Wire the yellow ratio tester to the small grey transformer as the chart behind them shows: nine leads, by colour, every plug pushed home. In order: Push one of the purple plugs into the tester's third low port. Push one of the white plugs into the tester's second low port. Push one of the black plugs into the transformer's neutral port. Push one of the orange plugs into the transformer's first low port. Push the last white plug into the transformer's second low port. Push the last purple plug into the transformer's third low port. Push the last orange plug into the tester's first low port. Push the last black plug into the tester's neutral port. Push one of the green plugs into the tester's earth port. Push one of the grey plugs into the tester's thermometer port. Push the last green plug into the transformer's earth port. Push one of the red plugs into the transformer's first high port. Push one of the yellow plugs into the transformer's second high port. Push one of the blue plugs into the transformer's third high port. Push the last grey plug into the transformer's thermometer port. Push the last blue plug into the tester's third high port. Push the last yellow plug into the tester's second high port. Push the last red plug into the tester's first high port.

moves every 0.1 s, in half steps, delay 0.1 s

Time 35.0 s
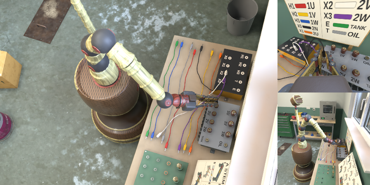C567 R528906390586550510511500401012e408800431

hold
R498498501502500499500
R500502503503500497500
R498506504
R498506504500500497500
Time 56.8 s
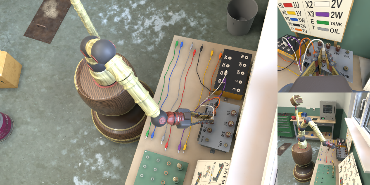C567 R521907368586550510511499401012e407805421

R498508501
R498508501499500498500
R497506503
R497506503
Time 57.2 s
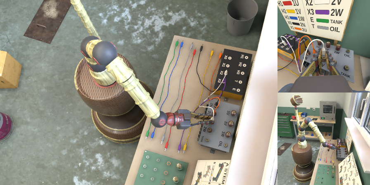C567 R521910368587549510511499401012e408806420

R498508501
R498508501
R498508501
R497506503
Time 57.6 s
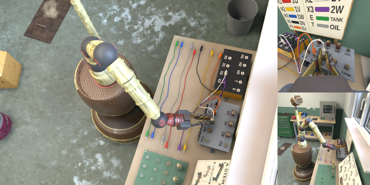C567 R521912368587549510511499401012e409808419

R497506503
R500508503
R500512503
R500514503
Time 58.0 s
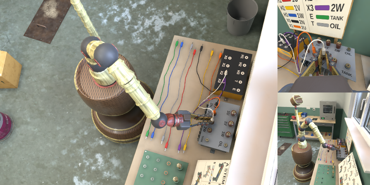C567 R521914368587548509511499401012e410808418

R500514503
R500514503
R500518503
R500520503
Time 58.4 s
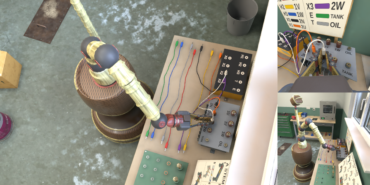C567 R521915368588547510512499401012e411809417

R500524503
R498520504
R498526504
R498530504
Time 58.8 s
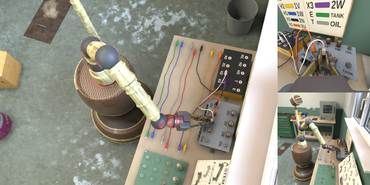C567 R521916368588547510512498401012e411810416

R500498503500500503500
hold
hold
hold
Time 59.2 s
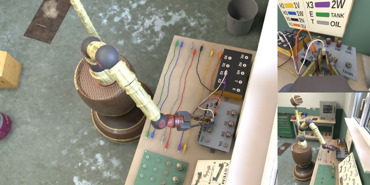C567 R521916368587547510512499401012e411810416

hold
hold
R497496503
hold
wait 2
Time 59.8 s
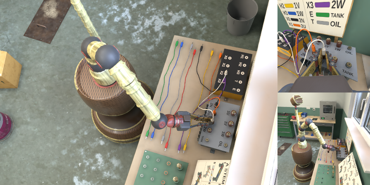C567 R521916368588547509512498401012e411810417

R497496503500500500510
R497496503500500500507
hold
hold
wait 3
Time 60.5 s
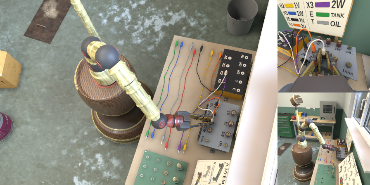C567 R520916368588547509512498401019e411810417

R500496503500500503500
R497494503
R487486500500500503500
R475476498500494506500
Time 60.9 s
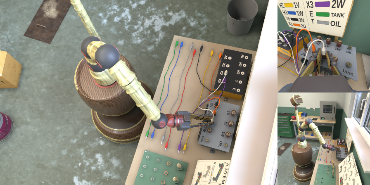C567 R520916368587548510512499401019e410809417

R466462494498480513500
R461458491494466521500
R461460488490456532500
R463470487487448540500
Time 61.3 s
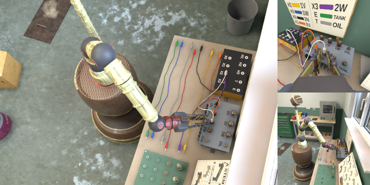C567 R514910367580556520525498403019e407806417

R466486482481444545500
R465504477476444549500
R465518474470446551500
R465526474465448551500
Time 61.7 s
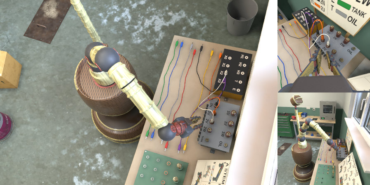C567 R506907363546581536561500421019e413808412

R463532479458452549500
R462534483454456547500
R459538485448458544500
R457540484443458541500
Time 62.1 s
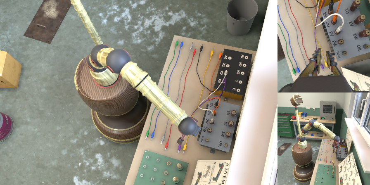C567 R499914358503598518584507446019e423812413

R453542485439460536500
R453544485441462529500
R459548485452470520500
R467552486465478514500
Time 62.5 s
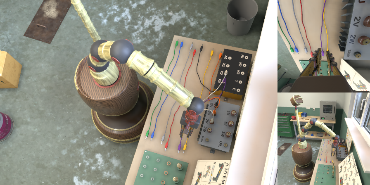C567 R489924354478594473594512468019e427810424

R480546488478488508500
R486534493490494503500
R493518498
R496506501
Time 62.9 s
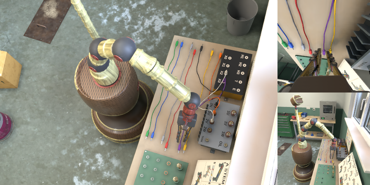C567 R484934351476586455596514476019e429812426

hold
hold
hold
R497498497
R496500493
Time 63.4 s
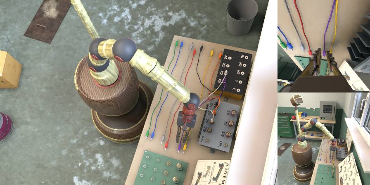C567 R484935351476586454596514476019e429813425

R491508484500502500500
R488514476500504500500
R489518478
R493518485500500500481
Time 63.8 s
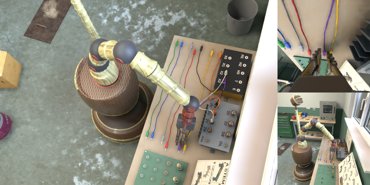C567 R483938347475586455596514475019e430814423

R493512495
R494504500499500498500
hold
R498498501
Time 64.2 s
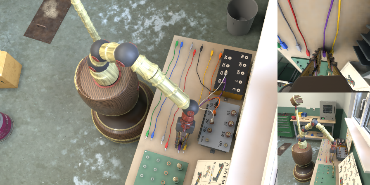C567 R482941345476586455596514474018e431816421

hold
hold
hold
hold
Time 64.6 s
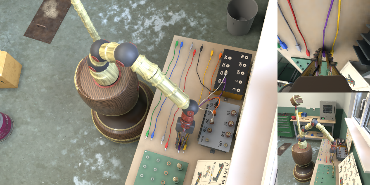C567 R482941345476586455596514474012e431816421

R498496501
R498492501
R501478502502502499500
R507462502504504499500
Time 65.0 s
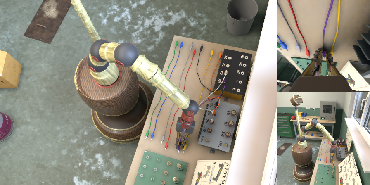C567 R482940345476586455596514474012e431816421

R517444501515512493500
R527436504527524488500
R535434504540534479500
R539436506548540470500
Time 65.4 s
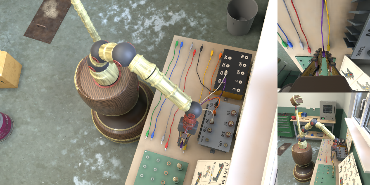C567 R486929345477593471593512464012e429814420

R541438508551544462500
R538440507550546457500
R533442508548546454500
R530444511545546451500
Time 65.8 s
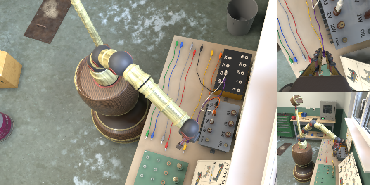C567 R495917346501599510579505439012e425814410

R530446514540546448500
R527448516534548445500
R525452521529550444500
R527456522526552444500
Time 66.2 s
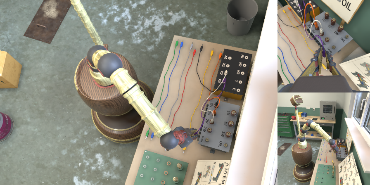C567 R502906349545585529554500416012e414811407

R529470525523552447500
R532484528517550452500
R538502526512540464500
R541516520506526476500
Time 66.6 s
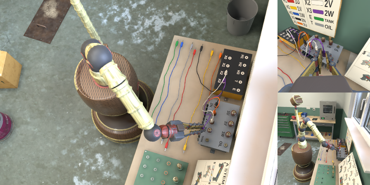C567 R509901355580557516520499402012e404805414

R537522513502514487500
R528518508500506494500
R515508506
R504502505
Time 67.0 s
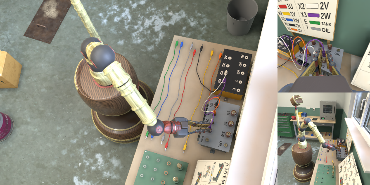C567 R517906357586550510511500401012e406807416

hold
hold
R500496503
hold
hold
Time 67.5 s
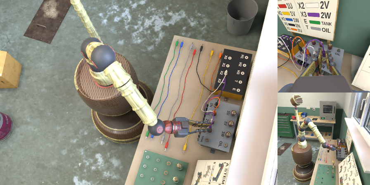C567 R517906357586550510511500401012e407807415

hold
R497498503502500499500
R497504503506500498500
R497508503507500499500
R500508503
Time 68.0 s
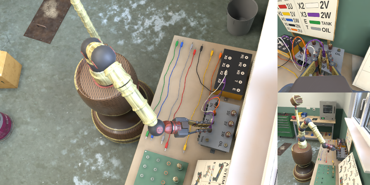C567 R517907357586549510511502401012e407808415

R500506503
R497506503
R497506503
R497508503
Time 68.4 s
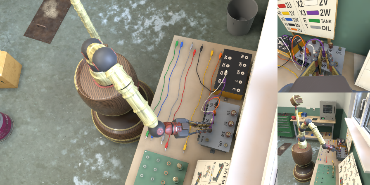C567 R517909357586549511511503401012e408809413

R498508501
R498512501
R500514503
R500514503
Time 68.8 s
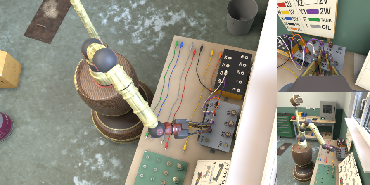C567 R517911357587549511511503401012e409810413

R500514503
R500518503
R500520503
R498524504
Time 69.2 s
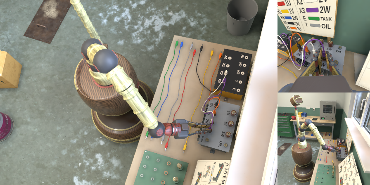C567 R517912357587548511511503401012e409811412

R498522504
R498524504
R500528503
R500498503500500503500
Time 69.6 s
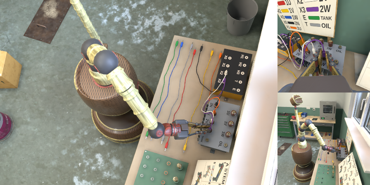C567 R517913357588547511511502401012e410812411

R500496503501500504500
hold
hold
hold
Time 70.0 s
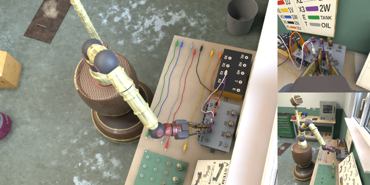C567 R517913357587548512512503401012e409811411

hold
R498498504501500502510
R498498504501500502507
hold
hold
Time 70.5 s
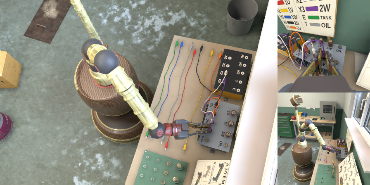C567 R517913357587548511511503401012e409811412

hold
hold
hold
R496494501
R490490501
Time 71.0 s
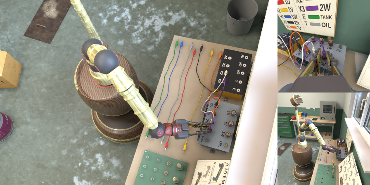C567 R517913357587549512511504401019e409811412

R480482498501502502500
R467468499510504505500
R453454500522508510500
R452450514533512517500
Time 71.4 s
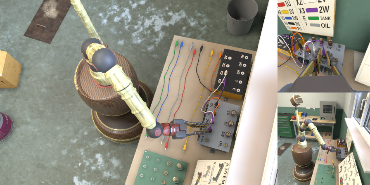C567 R513910357586550512510507401019e406809413

R470456539545516522500
R496466569552520527500
R522480597554524530500
R534488615553526531500
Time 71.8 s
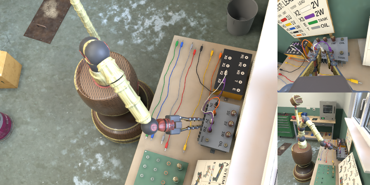C567 R507902364580558518494537407019e401802420

R538490620550528531500
R537488621547528531500
R535490622544530531500
R535490622543532529500
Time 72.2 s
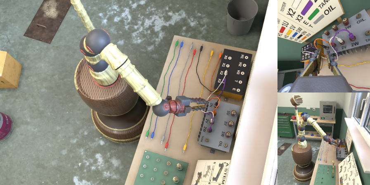C567 R515900389570567526465563431019e403797431

R535492625540534529500
R535496622537534529500
R532506622535536528500
R530522619535538528500
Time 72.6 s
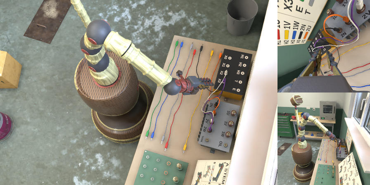C567 R524899416561573530436568464019e404795441

R529540614532538528500
R526558609532540528500
R525568607530542527500
R522572607529542525500
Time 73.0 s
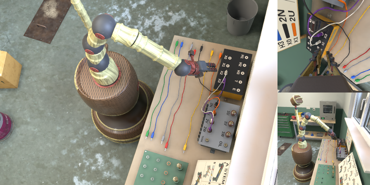C567 R531908441553579531417556501019e411796447

R521572605525540523500
R522570594522536520500
R524566574517530514500
R522558547512520508500
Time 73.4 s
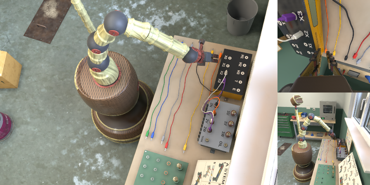C567 R536924463548582531414537535019e423801453

R517544523508510504500
R511528507
R504512499
R499502498
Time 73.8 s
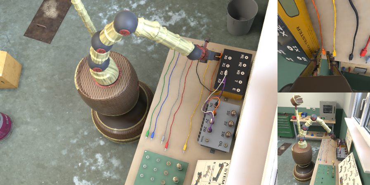C567 R540935471547583531416530545019e432806455

hold
hold
R500498497
hold
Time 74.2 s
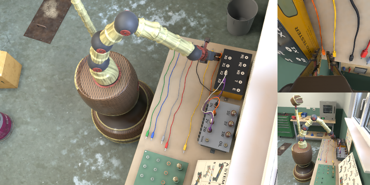C567 R540935471547582531416531545019e432806455

hold
hold
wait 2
R496496495
hold
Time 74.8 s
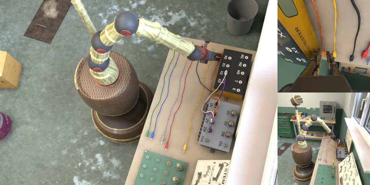C567 R541936470547582531416531545019e432806455

hold
R499498498
hold
hold
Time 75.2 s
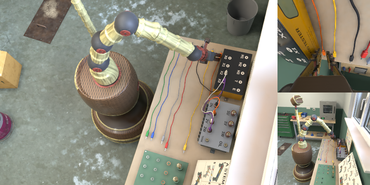C567 R541935470547582531416531545019e432806455

R500500503
R504506507
R506508513
R508508512500498500500
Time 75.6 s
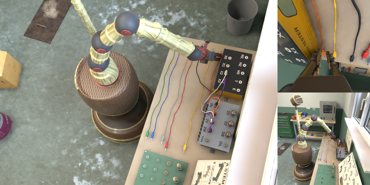C567 R541937471547582531416531545019e433807455

R506510508
R503514503
R503512500
R502506499
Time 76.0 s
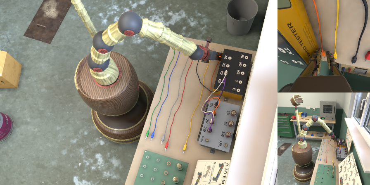C567 R543940473547583532416530544019e436809456

hold
R497498500
R494496500503500503500
R490496501504500507500
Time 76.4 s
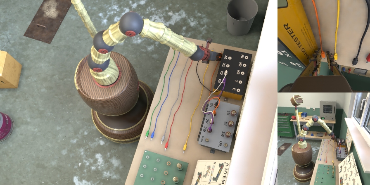C567 R543941473547582532416531544019e437810456

R487498500504500507500
R487498500504500507500
R487496500504500505500
R487496500503500503500
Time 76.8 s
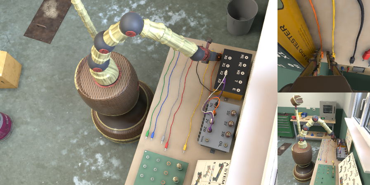C567 R541941474542584534414525545019e437810455

R490492501
R496484498
R495480494499508498500
R494478490495514494500
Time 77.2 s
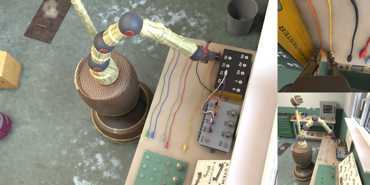C567 R540940474541584535414523545019e436809455

R492480488494518490500
R492486488494518490500
R494492492496512493500
R496496495
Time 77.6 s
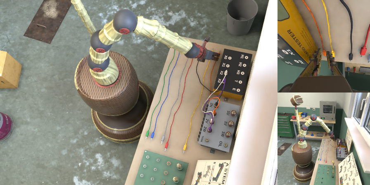C567 R539936472550583526422530554019e430805457

hold
hold
hold
hold
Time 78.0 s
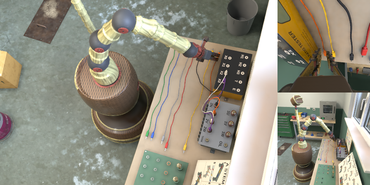C567 R539936471551582525423531556019e429805457

R500496500503498503500
R504498502505494506500
R510502505508484512500
R513504510511478519500
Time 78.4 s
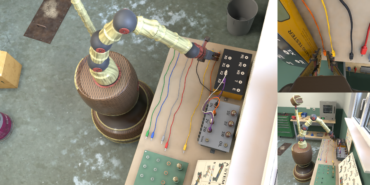C567 R539936472548583528420527554019e431805457

R515506508511480519500
R511510507509484514500
R505512506505490506500
R504512505501496502481
